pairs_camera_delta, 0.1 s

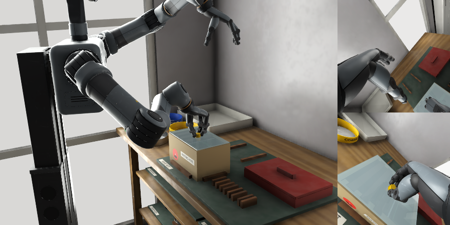R 116 83 1444, 8 95 31, 80 -25 54, 12, tips 17 32 123, 25 60 125, 6 61 124, -14 43 56. L 202 -269 1355, 4 96 29, -99 7 -11, 96, tips 17 13 122, 29 -106 123, 6 -107 125, -18 -107 121. Base. Camera 659, -4 -96 -29

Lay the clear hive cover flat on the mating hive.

R: position x=+0 y=+0 z=+0 grip=-12 thumb thumb_x=+3 thumb_y=+24 thumb_z=-9 index index_x=-1 index_y=-13 index_z=-5 middle middle_x=+0 middle_y=-12 middle_z=-5 ring ring_x=+0 ring_y=+0 ring_z=+0 | L: position x=+0 y=+0 z=+0 | base forward=+0 left=+0 turn_left=+0.0
